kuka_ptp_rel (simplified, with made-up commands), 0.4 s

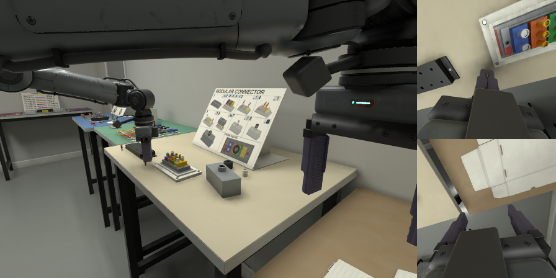R joints -21 -8 24 123 6 -101 -23, 268 -369 155, 0 0 -100, -14 -99 0, 94. L joints -19 11 5 100 -56 -75 23, 283 275 30, 0 0 -100, -50 -86 0, 6. Torso joints 670. Base. Camera 17 -430 280, 59 76 -25, 79 -62 -2

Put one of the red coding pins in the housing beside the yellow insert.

L: PTP_REL {A1 0.99, A2 -9.17, A3 9.59, A4 4.49, A5 -11.44, A6 -7.87, A7 -1.74}
L: GRIP(0.4)
